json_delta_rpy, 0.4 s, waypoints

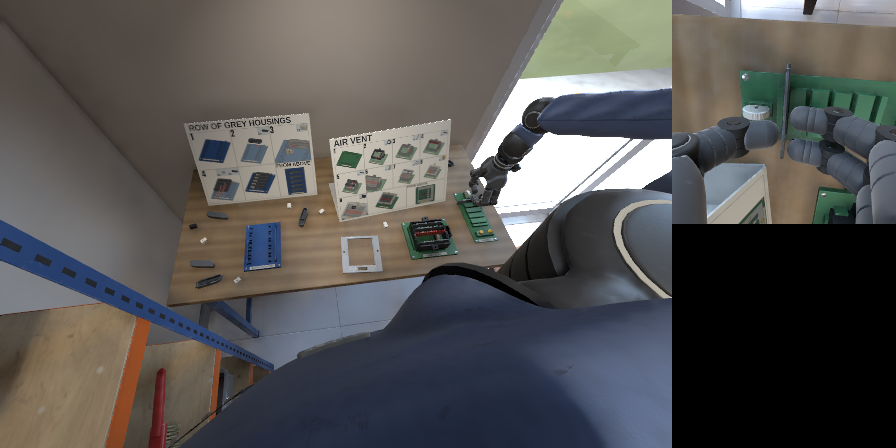R 439 -790 908, 8 -2 -100, -93 35 -8, 7, tips 0 -16 159, 15 14 161, -15 14 161. Camera 115 -44 1720, 47 -24 -85, -47 -88 -1

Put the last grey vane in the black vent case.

{"arm": {"position": {"x": -1.1, "y": 0.8, "z": -26.2}, "rotation": {"roll": -0.5, "pitch": 0.1, "yaw": 0.0}, "thumb": {"thumb_x": 0.0, "thumb_y": -0.1, "thumb_z": -0.1}, "index": {"index_x": 0.0, "index_y": 0.1, "index_z": -0.1}, "middle": {"middle_x": 0.0, "middle_y": 0.1, "middle_z": -0.1}}}
